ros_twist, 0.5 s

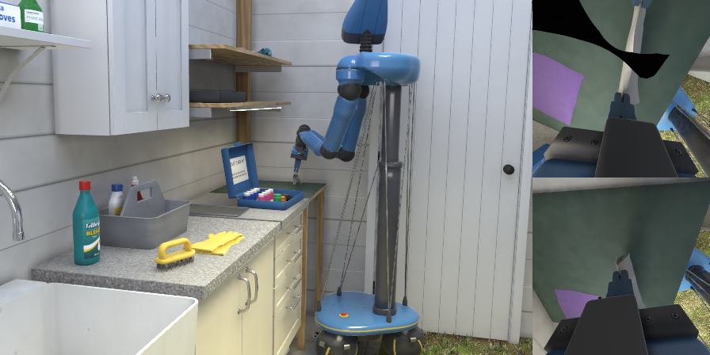R 456 -363 119, 18 1 -98, -97 -17 -18, 2. L 429 -212 118, 20 -15 -97, -97 -17 -18, 3. Base. Camera -272 3079 538, 26 -96 -14, -97 -26 1

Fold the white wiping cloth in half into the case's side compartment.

right_twist: {linear: {x: 0.047, y: 0.166, z: 0.010}, angular: {x: -0.01, y: -0.11, z: 0.55}}
right_gripper: {position: 0.000}
left_twist: {linear: {x: -0.035, y: 0.138, z: 0.010}, angular: {x: -0.01, y: -0.10, z: 0.56}}
left_gripper: {position: 0.000}
cmd_vel: {linear: {x: 0.000, y: 0.000}, angular: {z: 0.000}}
